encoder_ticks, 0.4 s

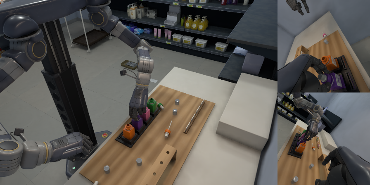R joints 80 73 -83 71 129 -82 -84, 459 -356 229, 12 32 -94, 32 88 34, 25, tips 15 19 125, 15 74 126, 6 44 74, -10 40 66, -22 39 59. L joints 26 48 -75 89 61 -67 -26, 448 -30 118, 1 1 -100, -23 97 1, 19, tips 16 -30 124, 24 -63 125, 6 -64 125, -10 -41 57, -22 -42 51. Torso joints 683. Base. Camera 859 -578 803, -45 63 -63, 84 55 -5
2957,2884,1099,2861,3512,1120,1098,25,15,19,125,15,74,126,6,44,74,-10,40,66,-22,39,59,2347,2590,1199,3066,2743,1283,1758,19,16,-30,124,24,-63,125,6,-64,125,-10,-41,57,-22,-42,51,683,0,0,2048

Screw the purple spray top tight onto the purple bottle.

2957,2884,1099,2862,3512,1121,1098,25,15,19,125,15,74,126,6,44,74,-10,40,65,-21,39,59,2192,2711,1256,2792,3057,1091,1165,4,16,-49,118,22,-54,122,6,-55,121,-10,-43,56,-22,-42,51,683,0,0,2048
